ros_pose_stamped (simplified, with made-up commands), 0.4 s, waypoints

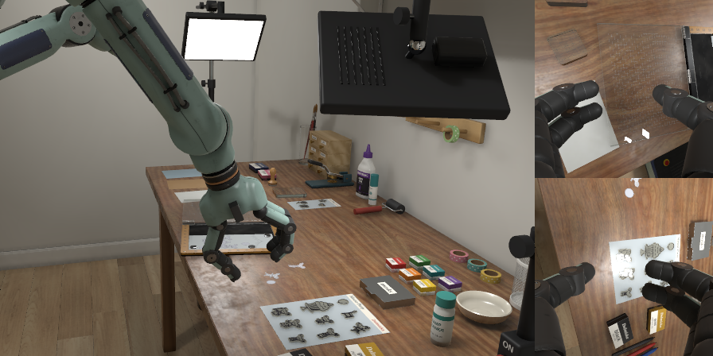R 682 -236 115, 39 11 -91, 91 -15 38, 59, tips 0 -49 175, 15 33 161, -15 33 161. L 764 439 104, 34 -35 -87, -24 -93 28, 65, tips 0 48 176, 15 -39 167, -15 -39 167. Camera 404 -1085 529, 31 91 -28, 95 -32 3
right_pose: {position: {x: 0.6823, y: -0.2359, z: 0.1154}, orientation: {x: 0.733, y: 0.647, z: 0.187, w: 0.092}}
right_gripper: {position: 0.0595}
right_thumb: {thumb_x: 0.0000, thumb_y: -0.0486, thumb_z: 0.1753}
right_index: {index_x: 0.0152, index_y: 0.0334, index_z: 0.1608}
right_middle: {middle_x: -0.0152, middle_y: 0.0334, middle_z: 0.1608}
left_pose: {position: {x: 0.7639, y: 0.4392, z: 0.1042}, orientation: {x: 0.964, y: -0.090, z: 0.192, w: 0.163}}
left_gripper: {position: 0.0649}
left_thumb: {thumb_x: 0.0000, thumb_y: 0.0485, thumb_z: 0.1755}
left_index: {index_x: 0.0152, index_y: -0.0389, index_z: 0.1673}
left_middle: {middle_x: -0.0152, middle_y: -0.0389, middle_z: 0.1673}

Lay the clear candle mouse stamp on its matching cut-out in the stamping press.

right_pose: {position: {x: 0.7083, y: -0.2335, z: 0.0625}, orientation: {x: 0.696, y: 0.690, z: 0.141, w: 0.139}}
right_gripper: {position: 0.0426}
right_thumb: {thumb_x: 0.0000, thumb_y: -0.0335, thumb_z: 0.1619}
right_index: {index_x: 0.0152, index_y: 0.0313, index_z: 0.1598}
right_middle: {middle_x: -0.0152, middle_y: 0.0313, middle_z: 0.1598}
left_pose: {position: {x: 0.7979, y: 0.4452, z: 0.0624}, orientation: {x: 0.971, y: -0.071, z: 0.168, w: 0.152}}
left_gripper: {position: 0.0586}
left_thumb: {thumb_x: 0.0000, thumb_y: 0.0420, thumb_z: 0.1676}
left_index: {index_x: 0.0152, index_y: -0.0383, index_z: 0.1663}
left_middle: {middle_x: -0.0152, middle_y: -0.0383, middle_z: 0.1663}
